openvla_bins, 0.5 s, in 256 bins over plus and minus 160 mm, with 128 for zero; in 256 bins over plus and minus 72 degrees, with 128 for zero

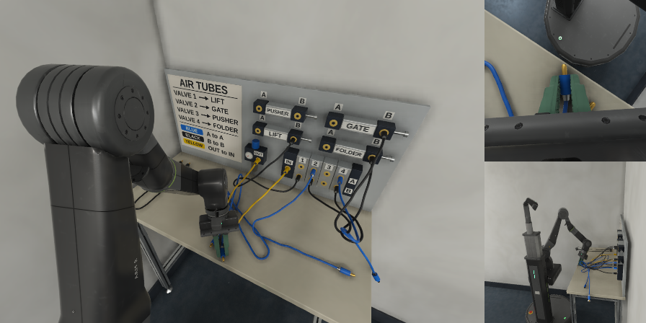R -61 275 634, 8 97 23, -98 12 -16, 14. Base. Head -63 37. Camera 1417, 0 -80 -60

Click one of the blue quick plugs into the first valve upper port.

166 76 93 129 117 117 0 128 128 128 128 128
